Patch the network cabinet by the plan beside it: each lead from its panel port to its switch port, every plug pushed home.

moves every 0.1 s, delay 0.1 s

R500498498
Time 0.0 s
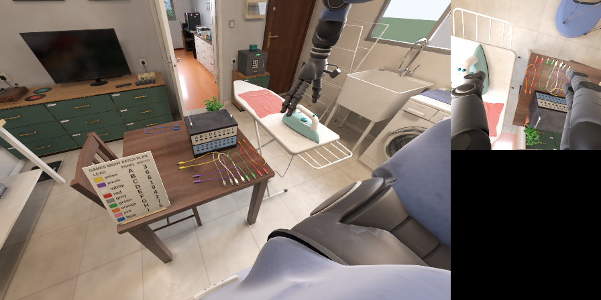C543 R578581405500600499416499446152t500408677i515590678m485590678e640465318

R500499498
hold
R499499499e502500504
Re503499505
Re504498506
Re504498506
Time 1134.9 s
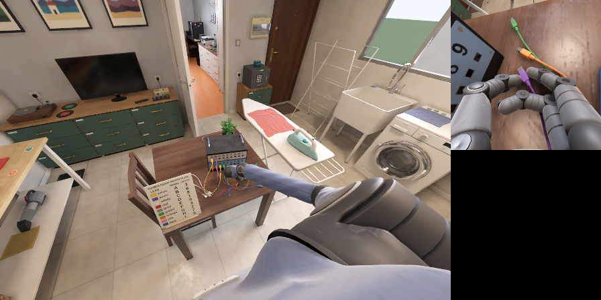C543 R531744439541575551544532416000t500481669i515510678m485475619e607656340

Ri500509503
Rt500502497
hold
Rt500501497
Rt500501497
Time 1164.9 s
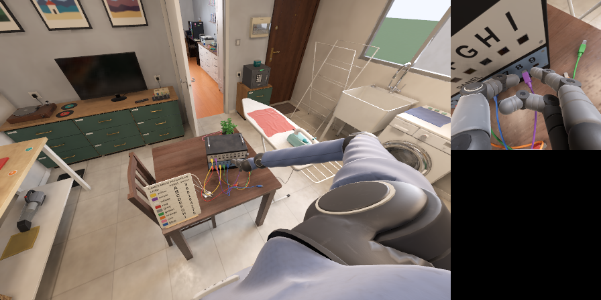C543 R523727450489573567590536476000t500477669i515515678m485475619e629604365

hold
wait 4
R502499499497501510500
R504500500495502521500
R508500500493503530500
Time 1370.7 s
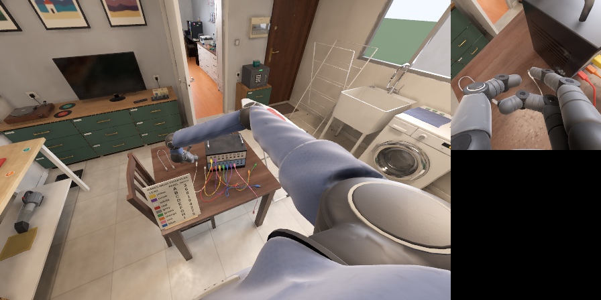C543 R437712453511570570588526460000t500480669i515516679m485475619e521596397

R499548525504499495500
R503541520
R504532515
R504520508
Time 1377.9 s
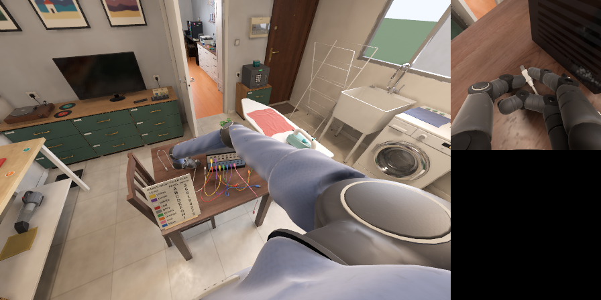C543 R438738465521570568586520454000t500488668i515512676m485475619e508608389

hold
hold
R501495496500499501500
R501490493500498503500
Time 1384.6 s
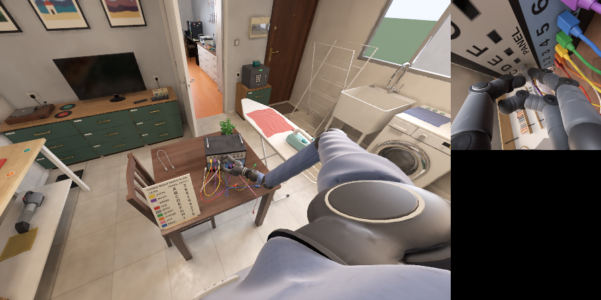C543 R488710442415506552474582449000t500489667i515513677m485475619e608609378

R499499501
R499498501
R499498502
hold
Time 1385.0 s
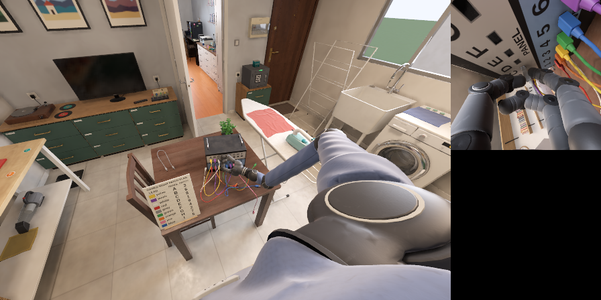C543 R488710443415506552474582449000t500489667i515513677m485475619e608609378

R499498502
hold
hold
hold
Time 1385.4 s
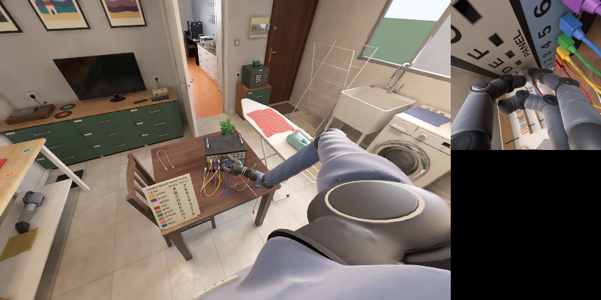C543 R488710443415506552474582448000t500489667i515513677m485475619e608609378

R500499500
hold
hold
R499498500
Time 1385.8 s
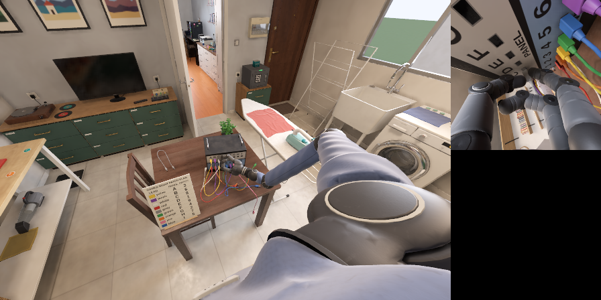C543 R488710443415506552474582449000t500489667i515513677m485475619e608609378

R499498501
hold
hold
R499499501
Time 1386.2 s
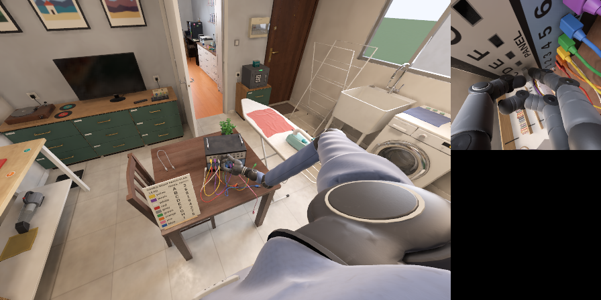C543 R488710444415506552474582448000t500489667i515513677m485475619e608609378

hold
hold
hold
R499498500
hold
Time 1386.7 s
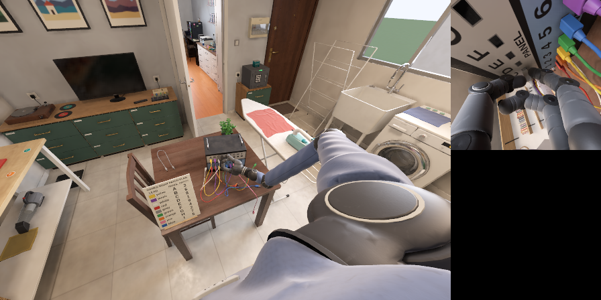C543 R488710444415506552474582448000t500489667i515514677m485475619e608609378

hold
hold
Rt500485503i500510500
Rt500487501
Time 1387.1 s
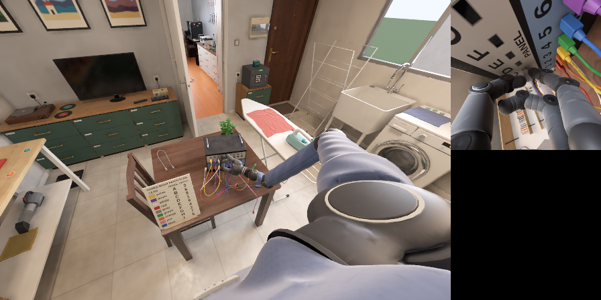C543 R488710444415506552474582448000t500488667i515514677m485475619e608609378

Rt500490499i500511500
R500498498t500487501i500506502
Rt500491501i500499501
Rt500494502i500496501
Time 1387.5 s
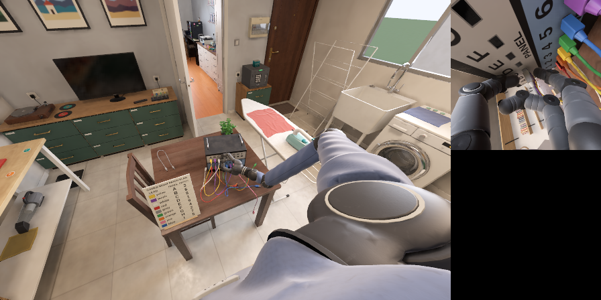C543 R488710443415506552474582448004t500472668i515524678m485475619e608609378

Rt500497500i500495500
Rt500500498
Rt500500497i500498500
Rt500500497
Rt500501497
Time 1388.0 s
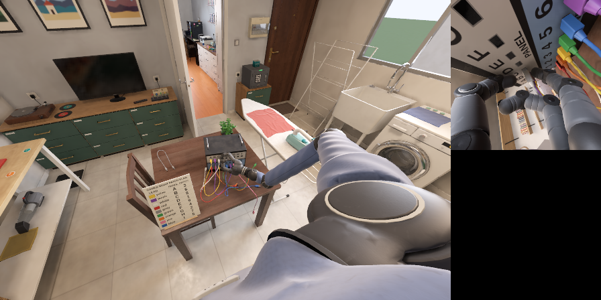C543 R488710444415506552474582449002t500472665i515519678m485475619e608609378

Rt500503497
R502498498499500500500t500502500
R511497495498500501500t500500503e504497499
R520496492494501503500t500498504e511494496
R520495490480503510500t500498504e518492493
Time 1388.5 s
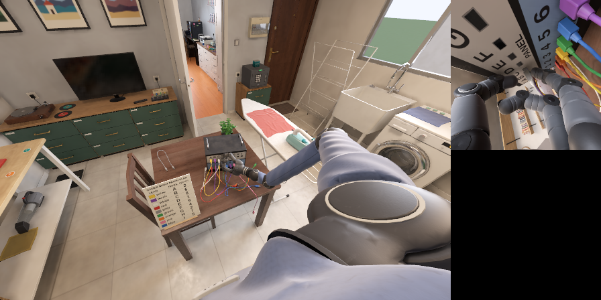C543 R493710442415506552472579445002t500472666i515519678m485475619e611607377

R515494489466505517500e520491492
R511493489459507521500t500499502e520491491
R508493489458508522500e519491491
R505493488458509523500e518491491
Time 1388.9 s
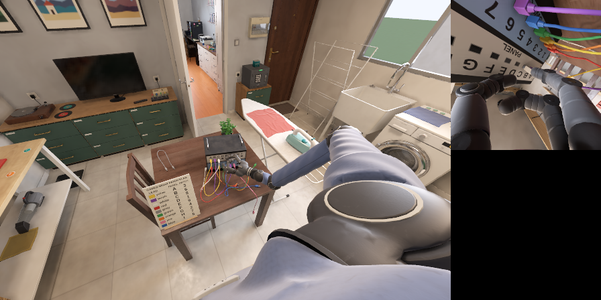C543 R498708438418513555450528418003t500471669i515519678m485475619e620602374

R504493487458510523500e518491491
R503492486459510524500e516491492
R503492486459511524500e515491492
R502492485459512524500e514492492
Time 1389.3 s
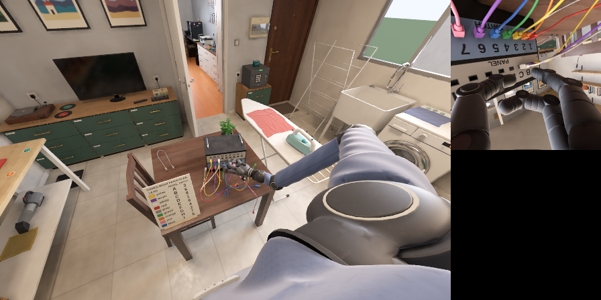C543 R500706433421520558440460431003t500471669i515519678m485475619e627598370

R501493485460513524500e512493493
R499496485461514524500e509496494
R497498487461515525500e506499495
R495503489461516526500e502503497
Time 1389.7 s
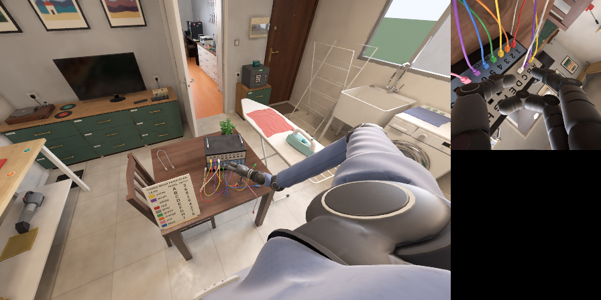C543 R500705428425527560454413482003t500471669i515519678m485475619e631596367

R492507493462517526500e499506499
R491509497463517525500e497507500
R491508499463518525500e496507500
R491509499463520526500e496507500
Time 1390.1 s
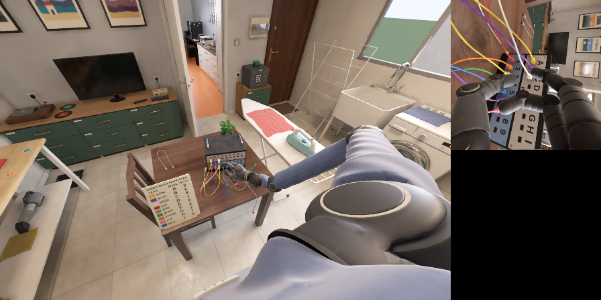C543 R496709426429534562492409541003t500471669i515519678m485475619e631598367

R491509500464521526500e495509500
R491509500465521527500e495510500
R492508500468520525500e496508500
R495505500480513515500
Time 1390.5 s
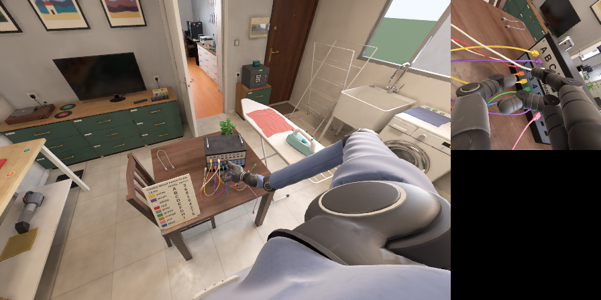C543 R493714427434540563539447575003t500471669i515519678m485475619e629602367

R498500499492505506500
R500499498
hold
hold
Ri500512500m500505511
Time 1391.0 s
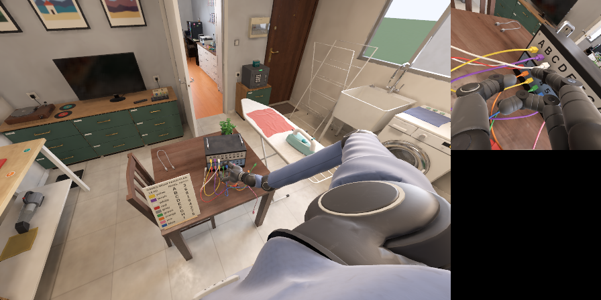C543 R492714427435541563545454577003t500471669i515519678m485475619e628603367

Rm500507513
Ri500513501m500507513
Ri500514500m500508512
Ri500514500m500509512
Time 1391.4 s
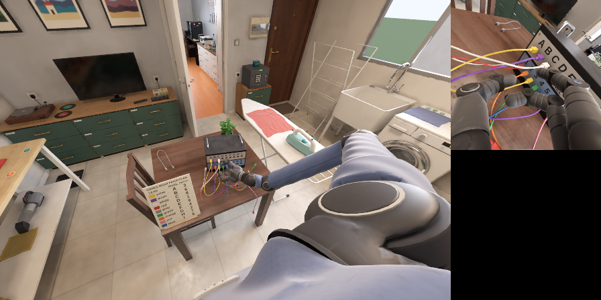C543 R493714427435541563545454577014t500471669i515533678m485482634e628603367

Ri500514500m500510512
Rm500511511
Rm500512511
Rm500512510
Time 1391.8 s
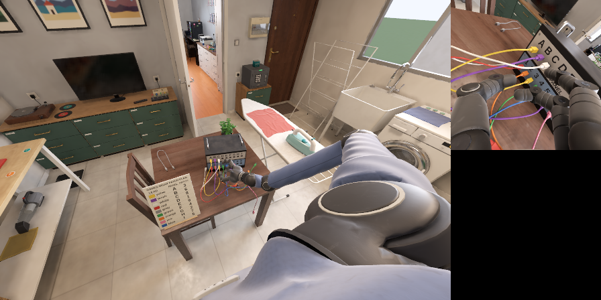C543 R493714427435541563545454577027t500471669i515546678m485495648e628603367

Rt500501499m500513510
Rm500514509
Rt500501498m500514508
Rt500490500m500493502
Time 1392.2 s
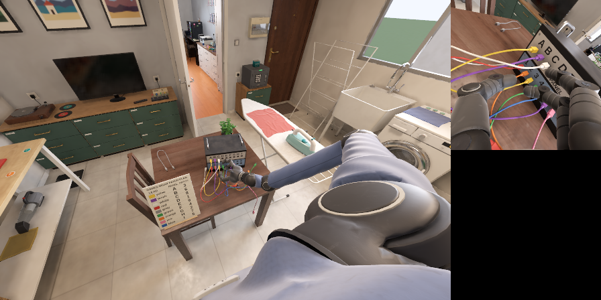C543 R493714427435541563545454577034t500471668i515547678m485511660e628603367

Rt500501499m500507506
Rm500516507
Rt500502502m500516507
Rt500492507m500517506
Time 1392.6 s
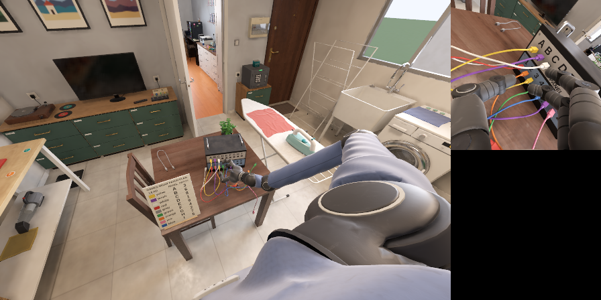C543 R493714427435541563545454577041t500471668i515547678m485522668e628603367

Rt500492507m500514505
Rt500492505m500513504
Rm500510504
Rm500507503
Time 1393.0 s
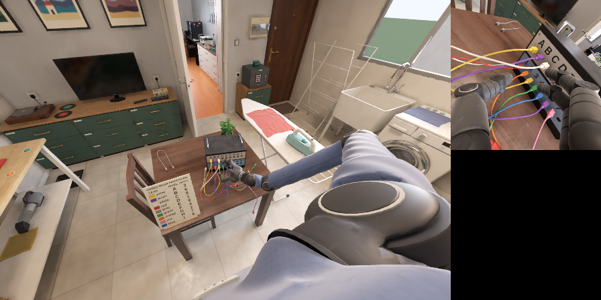C543 R493714427435541563545454577058t500461676i515547678m485537673e628603367

Rt500499501m500506503
Rm500506503
Rm500506503
hold
Rt500512500
Rt500515501
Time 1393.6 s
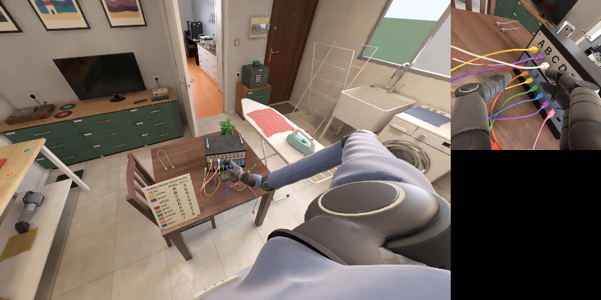C543 R493714427435541563545454577062t500462677i515547678m485546678e628603367

Rt500515501
Rt500513500
Rt500509499
hold
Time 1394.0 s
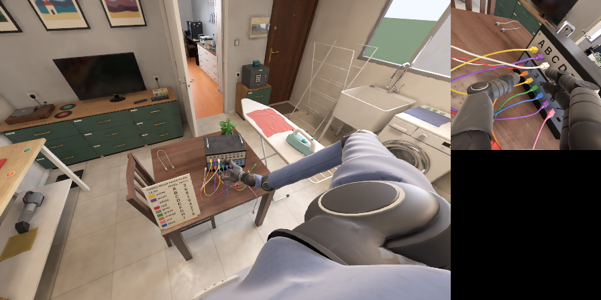C543 R493714427435541563545454577044t500480677i515547678m485546678e628603367

hold
hold
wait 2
R488496501500501500500
R478495503
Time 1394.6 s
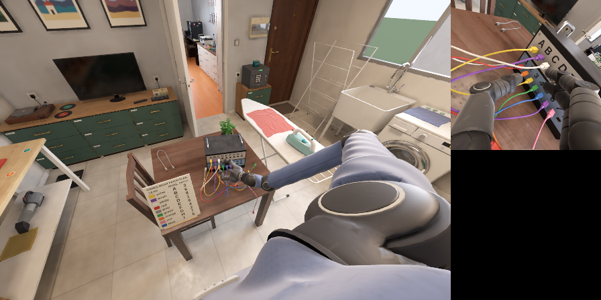C543 R491714428435541564545454576042t500482677i515547678m485546678e627603367

R478499502
R485503499
R490505497
R491505497
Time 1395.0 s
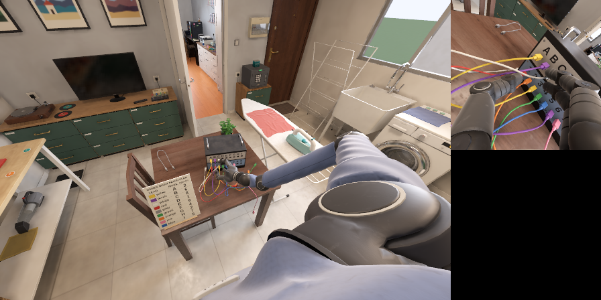C543 R484715428435542564546454576042t500482677i515547678m485546678e623607369

R494503500
R497500503
R499498504
R499498503
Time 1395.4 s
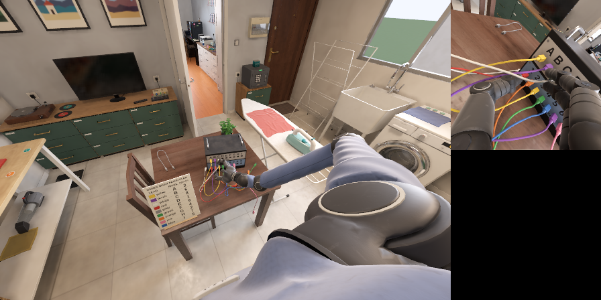C543 R482716429435541564546454576042t500482677i515547678m485546678e622609369

R499498502
R499498502m500501500
Rm500503500
R500498502m500505500
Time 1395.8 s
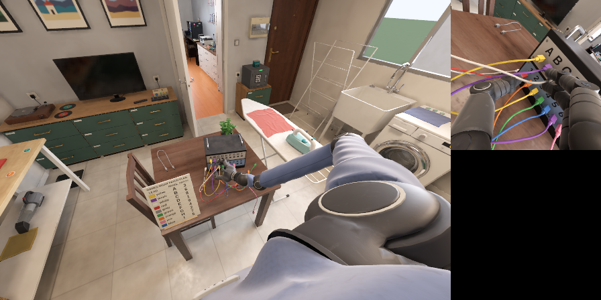C543 R482716430435542564546454576041t500482677i515547678m485544678e621609370

R500497502m500508500
R501497502m500511500
R502496502m500514501
Rm500516501
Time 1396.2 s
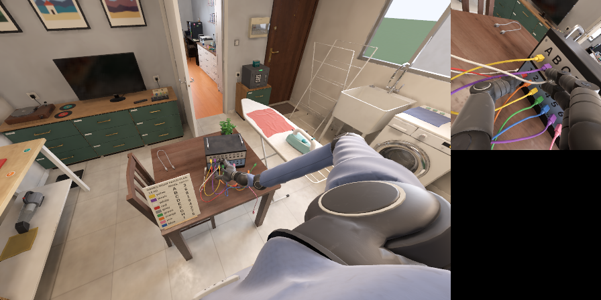C543 R483716430435542564546454576041t500482677i515547678m485544677e622608370

R500497503i500500499m500516501
R499497504m500516500
R498497505
R497497506e496497504
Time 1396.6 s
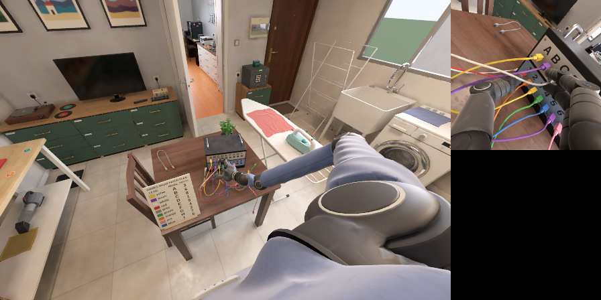C543 R483716431436542564546455576041t500482677i515546678m485546677e622608370

R497497507i500500501m500514501
R498497507m500513501
R498497507m500513501
R499496508i500502501m500513501
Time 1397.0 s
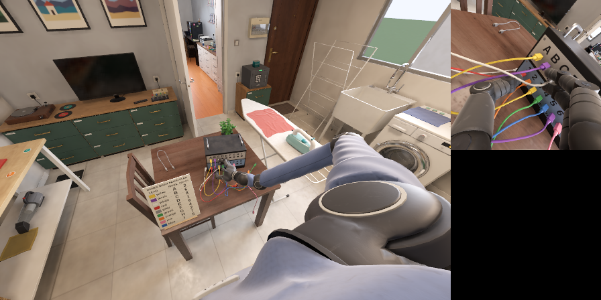C543 R483717432436542564547454576040t500482677i515545678m485544677e621608371

Ri500504501
R497495507i500507501
R496495507i500510501m500516501
R496496507i500512500
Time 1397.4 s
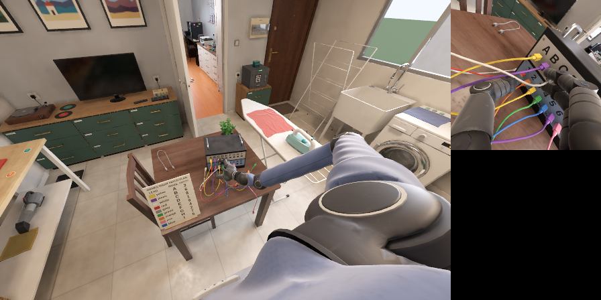C543 R483716432436541565547454576040t500482677i515546679m485543677e621608371

R496498505
R497499504i500496499m500505502
R498499504m500507502
R499499504i500493500
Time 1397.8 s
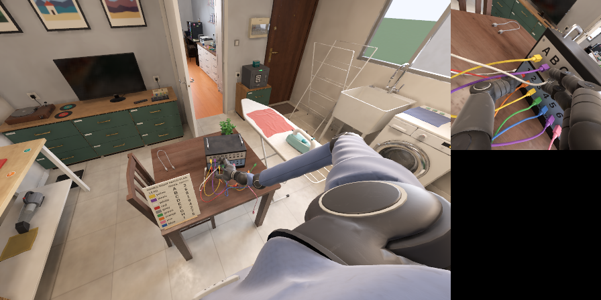C543 R482716433436541565547454576041t500482677i515549678m485541677e621608371

R500499504m500510502
Ri500498500m500513502
R499498503i500498500m500516501
Ri500498500m500519501
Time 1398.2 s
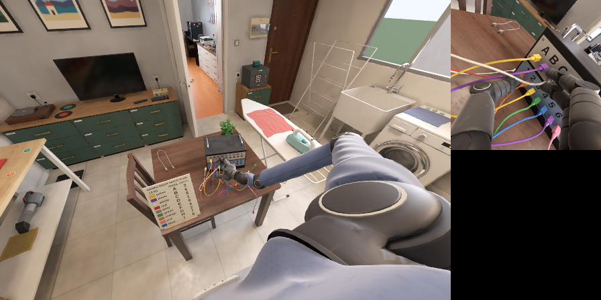C543 R483716433436541564546454576039t500482677i515547678m485541677e621608371

Rm500519501
R498497503i500498500m500519500
Rm500519500
hold
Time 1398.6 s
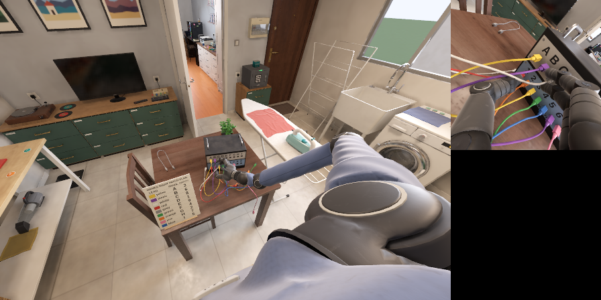C543 R483716433436541564546454576039t500482677i515546678m485542677e621608371

R499498503
R500498497
R502497490
R509492490i500501500m500501502
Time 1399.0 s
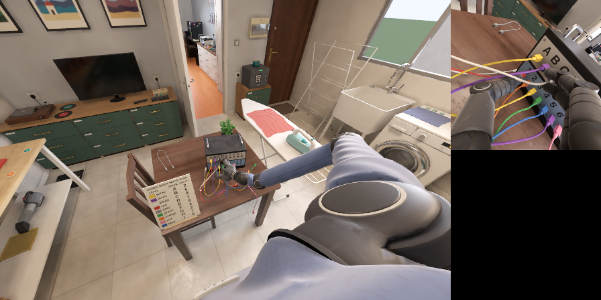C543 R483716430435541564546454576044t500482677i515545678m485552677e622608370

R517487492m500492502
R521490492
R520497490500500500500i500501500m500495500
R514501492m500500499
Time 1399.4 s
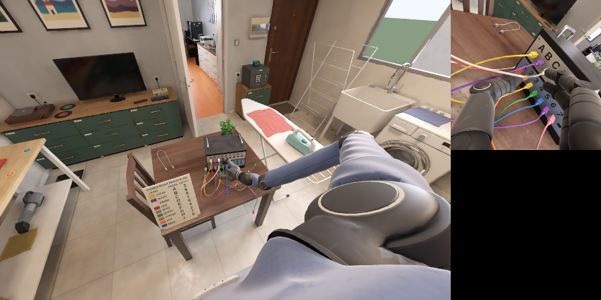C543 R491713427435542564546454576041t500482677i515546678m485545679e628604367

R506501496
hold
R500499499
hold
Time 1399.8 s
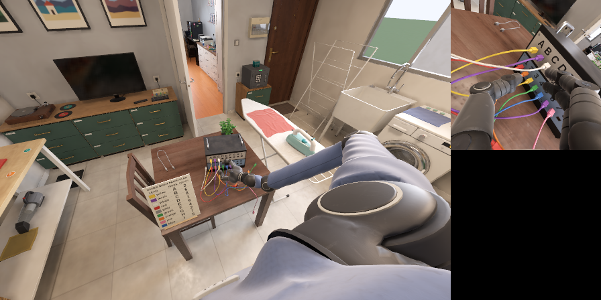C543 R492714427435542564546454576041t500482677i515546678m485546678e629603366

hold
hold
R499489495e502493502
R498480490500499499500
R495469483500498497500
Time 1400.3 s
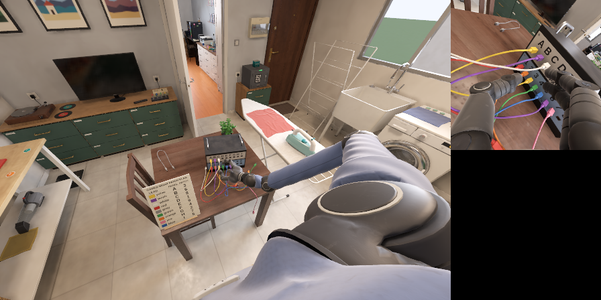C543 R492711426435542564546454576041t500482677i515546678m485546678e630600366

R490464477499495493500
R484466475498491488500
R478473475497486484500
R476484480497483481500
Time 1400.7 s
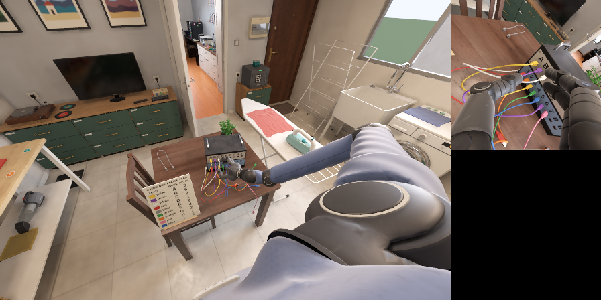C543 R487699417436551557533450580042t500482677i515546678m485546678e634591367

R475491485497481479500e488480517
R474495490498480479500e480485522
R474496494499479479500e473489525
R474497497500478480500
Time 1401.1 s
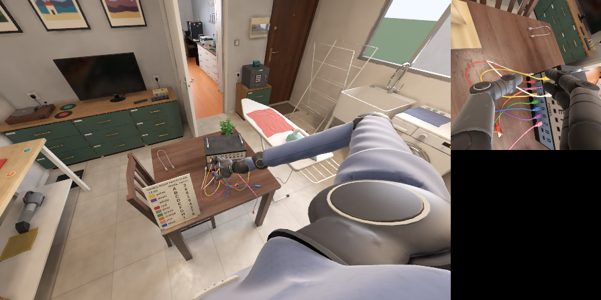C543 R477696410440569539495448585042t500482677i515546678m485546678e627585375

R474496501501478480500
R473497503503478481500
R472497504503478481500
R472498504503477482500
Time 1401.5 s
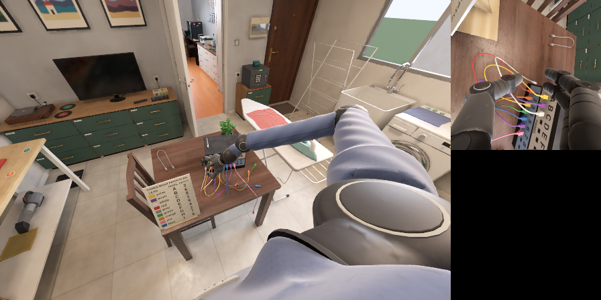C543 R467696410450583525456451575042t500482677i515546678m485546678e610584386

R471497504504477482500e442493529
R471497504505478482500e438490528
R469497504505478482500e434488527
R470498505505478482500
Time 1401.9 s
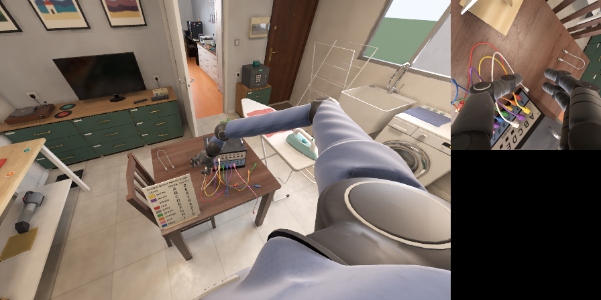C543 R456696412464592516424461552042t500482677i515546678m485546678e586580397

R471497507505479481500
R471497512505479480500
R472498518504480480500
R474499524504483481500
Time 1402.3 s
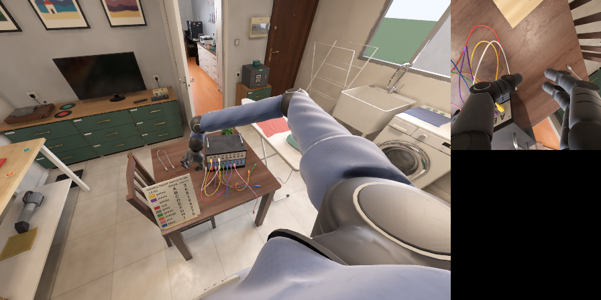C543 R445696417484598515404481522042t500482677i515546678m485546678e557575404

R477500528503486482500e426489503
R484502527502491488500e447494500
R492503523502496494500e471498499
R499503516
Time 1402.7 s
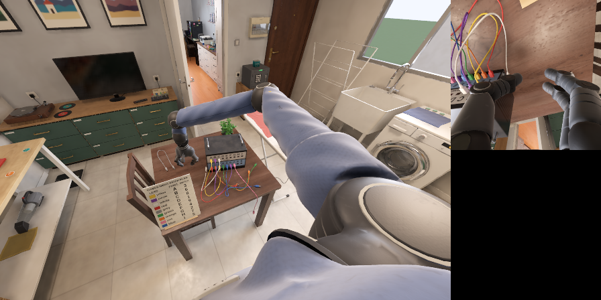C543 R438698428501599516400501504042t500482677i515546678m485546678e537572404

R499500509501500499500
R499500503
R498500500
hold
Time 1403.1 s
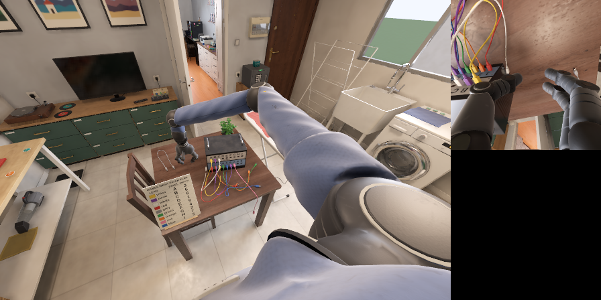C543 R437698432502598517400502503042t500482677i515546678m485546678e534572404

hold
Rt500488500i500488500m500488500
Rt500482502i500492503m500492503
Rt500476504i500481497m500481497
